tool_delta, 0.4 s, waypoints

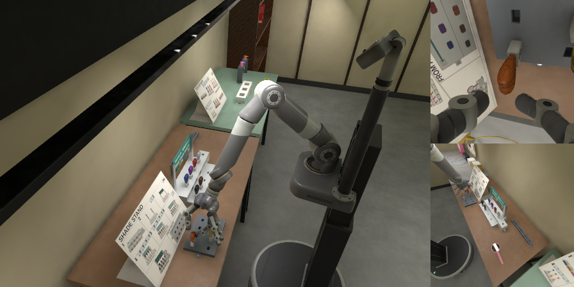R -63 1127 923, -40 82 -40, 89 24 -40, 28, tips 0 -27 176, 30 124 157, 0 25 178, -30 125 157. Base. Camera 2100, 2 58 81, 100 -3 0

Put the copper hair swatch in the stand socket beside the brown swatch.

R515501523500500500499t500500500i500500500m500500500 B500500500
